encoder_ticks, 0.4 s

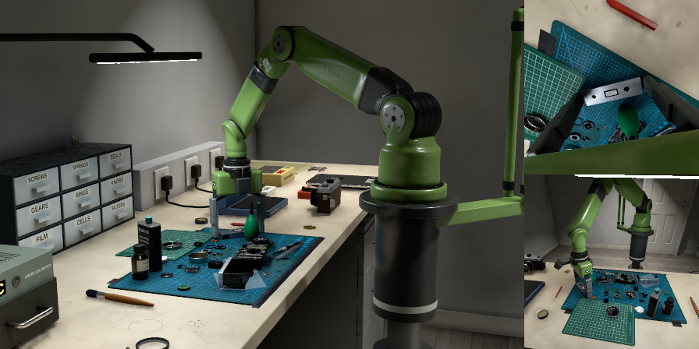R joints -13 63 78 -12 46 4, 485 115 18, 0 0 -100, -4 -100 0, 104. Camera -933 726 432, 89 -42 -18, -43 -90 -1
1896,2762,2932,1911,2574,2089,104

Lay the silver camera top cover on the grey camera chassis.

1896,2762,2932,1911,2574,2089,89
